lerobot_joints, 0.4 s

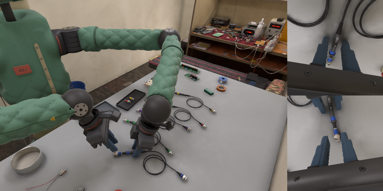R joints 97 30 -94 112 83 -65 -150, 724 82 61, 24 34 -91, 82 -58 0, 23. L joints 96 43 -99 100 111 -79 -72, 768 144 17, -19 -25 -95, 81 -58 -1, 24. Torso joints 456. Camera 1078 -99 563, -60 54 -60, 66 75 2
{"right_j1.pos": 96.9, "right_j2.pos": 29.6, "right_j3.pos": -94.4, "right_j4.pos": 111.7, "right_j5.pos": 82.8, "right_j6.pos": -65.3, "right_j7.pos": -149.9, "right_grip.pos": 21, "left_j1.pos": 96.3, "left_j2.pos": 43.3, "left_j3.pos": -98.7, "left_j4.pos": 99.7, "left_j5.pos": 110.9, "left_j6.pos": -78.8, "left_j7.pos": -72.0, "left_grip.pos": 22, "t1.pos": 456.3}

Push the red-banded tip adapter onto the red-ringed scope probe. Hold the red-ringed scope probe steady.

{"right_j1.pos": 96.9, "right_j2.pos": 28.6, "right_j3.pos": -94.1, "right_j4.pos": 111.4, "right_j5.pos": 83.8, "right_j6.pos": -66.9, "right_j7.pos": -143.3, "right_grip.pos": 16, "left_j1.pos": 97.3, "left_j2.pos": 43.8, "left_j3.pos": -97.6, "left_j4.pos": 100.0, "left_j5.pos": 111.8, "left_j6.pos": -80.5, "left_j7.pos": -71.7, "left_grip.pos": 22, "t1.pos": 456.4}
